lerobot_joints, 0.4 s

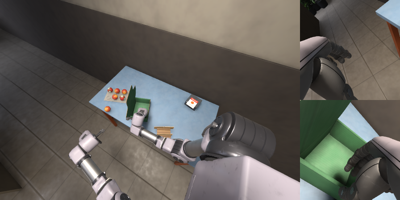R joints 3 -3 77 -40 -70 79, 447 -338 122, 0 0 -100, 38 -93 0, 30, tips 15 25 124, 22 70 125, 5 69 125, -11 40 66, -27 38 59. L joints 29 -17 59 159 52 -169, 623 -7 191, 0 0 -100, -100 0 0, 96, tips 15 12 123, 26 -105 124, 5 -106 125, -16 -106 122, -40 -102 103. Torso joints 701. Base. Head -60 58. Camera 195 -59 980, 27 -45 -85, -86 -51 0
{"right_j1.pos": 3.0, "right_j2.pos": -3.5, "right_j3.pos": 77.3, "right_j4.pos": -40.2, "right_j5.pos": -69.7, "right_j6.pos": 78.5, "right_grip.pos": 31, "right_thumb_x.pos": 15.3, "right_thumb_y.pos": 24.6, "right_thumb_z.pos": 124.4, "right_index_x.pos": 22.5, "right_index_y.pos": 69.5, "right_index_z.pos": 125.5, "right_middle_x.pos": 5.0, "right_middle_y.pos": 68.8, "right_middle_z.pos": 125.3, "right_ring_x.pos": -11.3, "right_ring_y.pos": 39.9, "right_ring_z.pos": 65.7, "right_little_x.pos": -27.1, "right_little_y.pos": 37.6, "right_little_z.pos": 59.1, "left_j1.pos": 28.6, "left_j2.pos": -16.9, "left_j3.pos": 59.0, "left_j4.pos": 158.6, "left_j5.pos": 52.2, "left_j6.pos": -169.0, "left_grip.pos": 100, "left_thumb_x.pos": 15.0, "left_thumb_y.pos": 12.0, "left_thumb_z.pos": 123.1, "left_index_x.pos": 25.9, "left_index_y.pos": -105.4, "left_index_z.pos": 124.4, "left_middle_x.pos": 5.0, "left_middle_y.pos": -106.2, "left_middle_z.pos": 125.3, "left_ring_x.pos": -16.1, "left_ring_y.pos": -106.3, "left_ring_z.pos": 121.7, "left_little_x.pos": -39.7, "left_little_y.pos": -102.0, "left_little_z.pos": 103.2, "t1.pos": 701.2, "forward.pos": 0.0, "left.pos": 0.0, "turn_left.pos": 0.0, "pan.pos": -59.5, "tilt.pos": 58.3}

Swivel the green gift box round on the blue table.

{"right_j1.pos": 4.0, "right_j2.pos": -2.7, "right_j3.pos": 69.3, "right_j4.pos": -41.3, "right_j5.pos": -64.2, "right_j6.pos": 83.3, "right_grip.pos": 21, "right_thumb_x.pos": 15.3, "right_thumb_y.pos": 29.2, "right_thumb_z.pos": 123.4, "right_index_x.pos": 22.4, "right_index_y.pos": 65.8, "right_index_z.pos": 125.0, "right_middle_x.pos": 5.0, "right_middle_y.pos": 66.1, "right_middle_z.pos": 124.8, "right_ring_x.pos": -11.3, "right_ring_y.pos": 39.9, "right_ring_z.pos": 65.6, "right_little_x.pos": -27.0, "right_little_y.pos": 37.6, "right_little_z.pos": 59.0, "left_j1.pos": 28.6, "left_j2.pos": -16.9, "left_j3.pos": 58.9, "left_j4.pos": 158.6, "left_j5.pos": 52.2, "left_j6.pos": -169.0, "left_grip.pos": 100, "left_thumb_x.pos": 15.0, "left_thumb_y.pos": 12.0, "left_thumb_z.pos": 123.1, "left_index_x.pos": 25.9, "left_index_y.pos": -105.4, "left_index_z.pos": 124.4, "left_middle_x.pos": 5.0, "left_middle_y.pos": -106.2, "left_middle_z.pos": 125.3, "left_ring_x.pos": -16.1, "left_ring_y.pos": -106.3, "left_ring_z.pos": 121.7, "left_little_x.pos": -39.7, "left_little_y.pos": -102.0, "left_little_z.pos": 103.2, "t1.pos": 701.2, "forward.pos": 0.0, "left.pos": 0.0, "turn_left.pos": 0.0, "pan.pos": -59.5, "tilt.pos": 58.3}
